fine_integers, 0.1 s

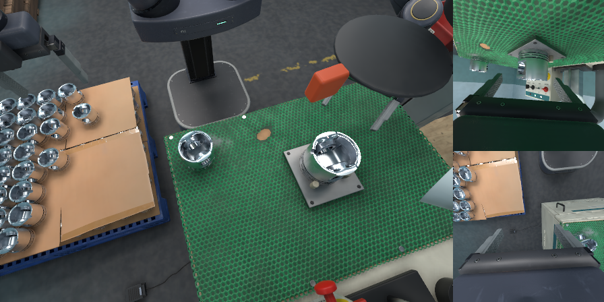R 465 -382 961, 0 0 -100, 0 100 0, 110. L 679 225 874, 52 -69 -50, 80 60 0, 110. Camera 848 -126 1279, -38 10 -92, 30 95 -2
46488,-38219,96138,-13,-31396,3,11000,67920,22518,87382,9517,19171,-5542,11000

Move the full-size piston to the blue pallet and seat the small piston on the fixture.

46493,-38217,96136,-14,-31404,4,11000,68452,22157,87093,9516,19173,-5540,11000
